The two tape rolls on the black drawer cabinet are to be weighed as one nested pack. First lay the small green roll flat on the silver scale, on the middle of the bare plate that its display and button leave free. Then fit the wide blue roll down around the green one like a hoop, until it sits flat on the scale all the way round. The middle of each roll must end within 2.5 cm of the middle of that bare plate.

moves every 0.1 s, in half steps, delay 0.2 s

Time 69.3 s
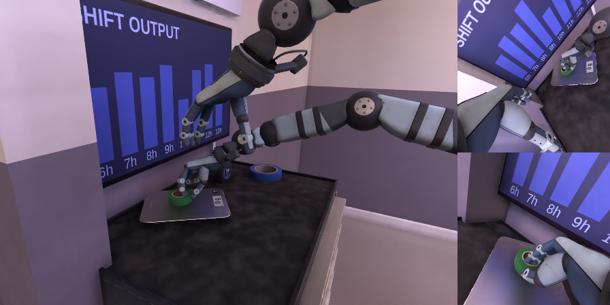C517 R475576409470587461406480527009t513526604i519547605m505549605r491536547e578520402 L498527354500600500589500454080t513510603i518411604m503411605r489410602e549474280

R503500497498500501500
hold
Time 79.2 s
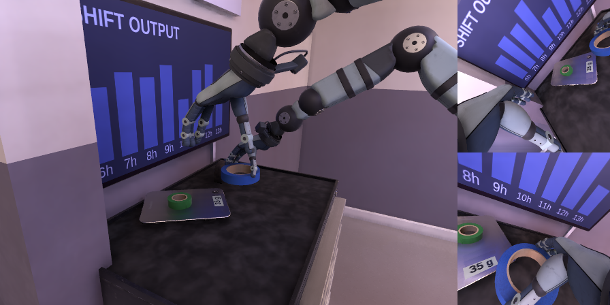C517 R506566430465591476443500582080t513480598i518595601m503596602r489594600e597487400 L498527354500600500589500454080t513510603i518411604m503411605r489410602e549474280

R410500449501512502500
R411500451501510502500
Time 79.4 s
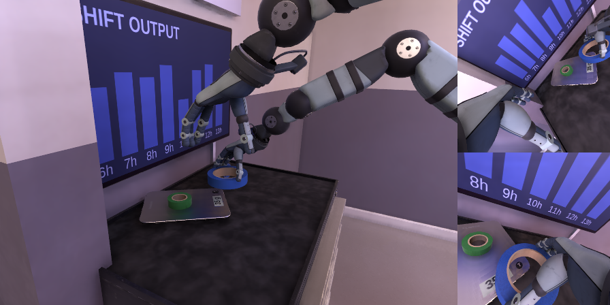C517 R497566424464591478448501585080t513480598i518595601m503596602r489594600e590490394 L498527354500600500589500454080t513510603i518411604m503411605r489410602e549474280

R414500451
R418502456503502500500
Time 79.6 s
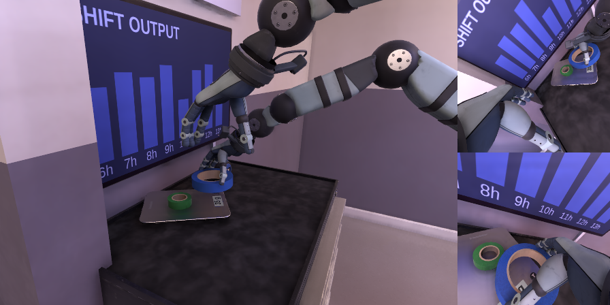C517 R486567419463591479452500588080t513480598i518595601m503596602r489594600e582495389 L498527354500600500589500454080t513510603i518411604m503411605r489410602e549474280

R434506463
R459512474
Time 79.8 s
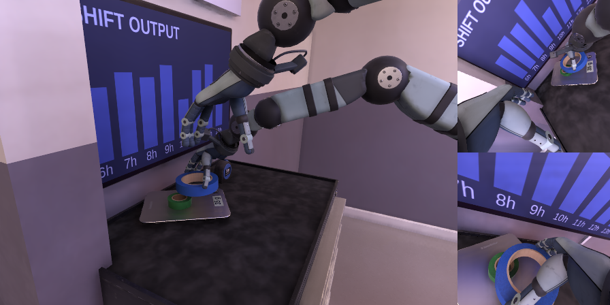C517 R477567414463591480453500588080t513480598i518595601m503596602r489594600e576502384 L498527354500600500589500454080t513510603i518411604m503411605r489410602e549474280

R481508487
R497502497
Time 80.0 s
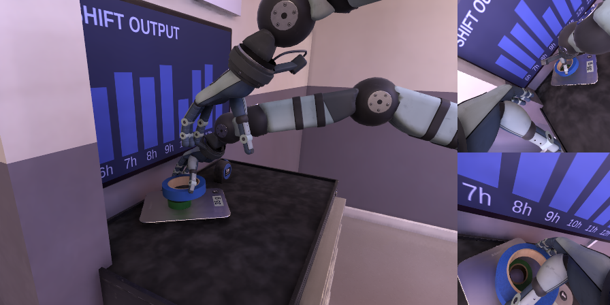C517 R470568410463591481453500589080t513480598i518595601m503596602r489594600e570512379 L497527354500600500589500454080t513510603i518411604m503411605r489410602e549474280

hold
R506496501498500501500t499513505i499491503
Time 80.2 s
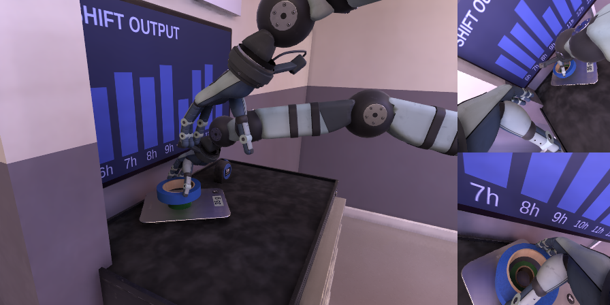C517 R468570409463591481453500589080t513480598i518595601m503596602r489594600e568518378 L498527354500600500589500454080t513510603i518411604m503411605r489410602e549474280

hold
hold
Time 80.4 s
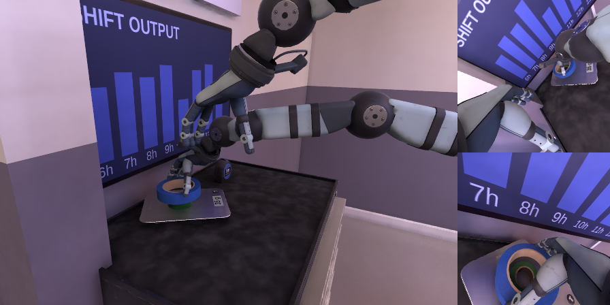C517 R468569410463591481454500589080t513480598i518595601m503596602r489594600e568518378 L498527354500600500589500454080t513510603i518411604m503411605r489410602e549474280

hold
R507498499
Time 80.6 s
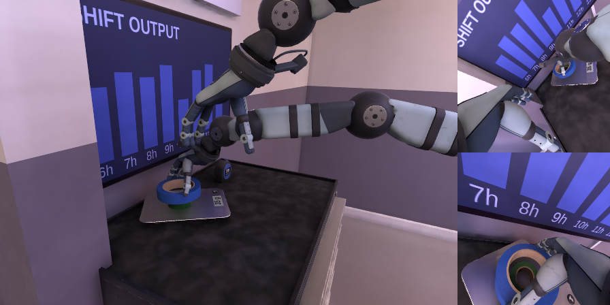C517 R468569409463591480454500589080t512479598i518594602m503595602r489594600e568518378 L498527354500600500589500454080t513510603i518411604m503411605r489410602e549474280

R511498501
hold
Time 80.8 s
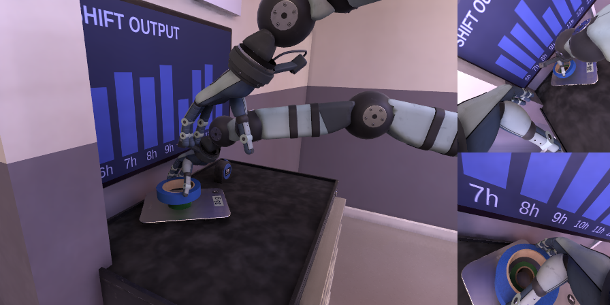C517 R468569409463591480453500589080t512479598i518594602m503595602r489594600e568518378 L498527354500600500589500454080t513510603i518411604m503411605r489410602e549474280

hold
Rt501514504
